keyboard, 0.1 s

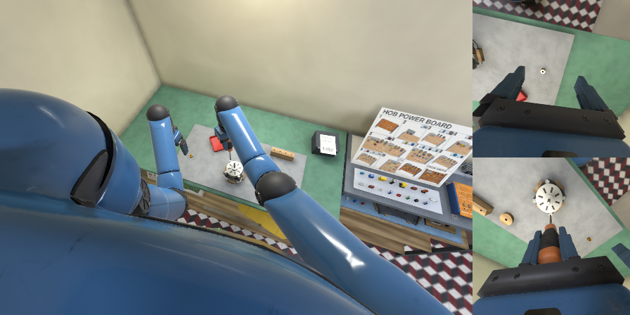R -30 690 456, 1 100 0, -85 1 -52, 30. L -277 747 474, 0 100 0, -94 0 33, 94. Base. Head 25 60. Camera 912, 0 87 50, 100 0 0

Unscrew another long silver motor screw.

R> q12 x6
